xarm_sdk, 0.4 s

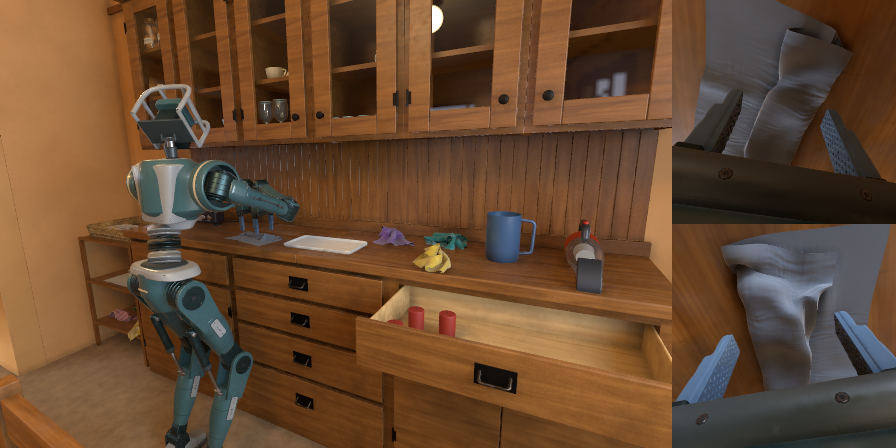R 451 -18 236, 0 0 -100, -100 -3 0, 88. L 458 96 235, 0 0 -100, 100 2 0, 73. Base. Camera -770 -1289 599, 80 56 -20, 57 -82 -3
right.set_servo_cartesian([450.8, -17.6, 235.7, -179.8, 0.1, -88.2])
right.set_gripper_position(681)
left.set_servo_cartesian([457.6, 96.2, 235.3, -180.0, 0.2, 91.3])
left.set_gripper_position(564)
base.move(0.0, 0.0, 0.0)

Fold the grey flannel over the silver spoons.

right.set_servo_cartesian([453.4, -18.8, 224.0, -179.8, 0.0, -88.7])
left.set_servo_cartesian([468.4, 94.3, 223.9, -180.1, 0.0, 91.3])
base.move(-0.1, -0.2, 0.0)
